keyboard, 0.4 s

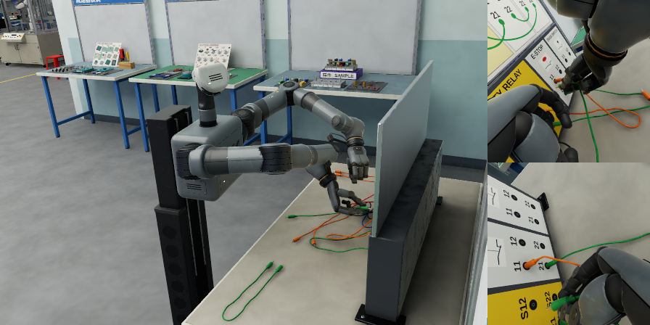R 357 763 1362, 92 24 -32, -39 75 -53, 0, tips 16 38 123, 25 59 126, 6 43 121, -14 42 56. L 370 745 1525, -5 99 -15, -8 15 99, 13, tips 17 -25 108, 26 -67 109, 6 -43 75, -13 -40 66. Base. Camera 921, -2 39 92, 100 6 0

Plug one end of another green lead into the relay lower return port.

R> d21 f69 s23 k2 e2 j2 L> d11 r11 w80 i7 q4 l2
